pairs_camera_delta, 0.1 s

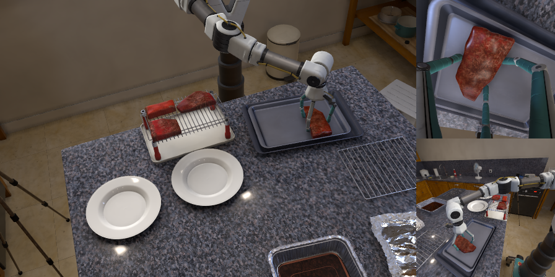R 427 -69 1722, 7 68 73, -100 9 2, 93, tips 0 -64 199, 40 24 200, -41 24 200. Base. Camera 1258, -7 -68 -73

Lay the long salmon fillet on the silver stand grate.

position x=+0 y=-2 z=+3 rotation rx=+0.1 ry=+0.0 rz=-0.1 grip=-21 thumb thumb_x=+0 thumb_y=+15 thumb_z=+0 index index_x=-10 index_y=-6 index_z=-2 middle middle_x=+10 middle_y=-7 middle_z=-2 | base forward=+0 left=+0 turn_left=+0.0
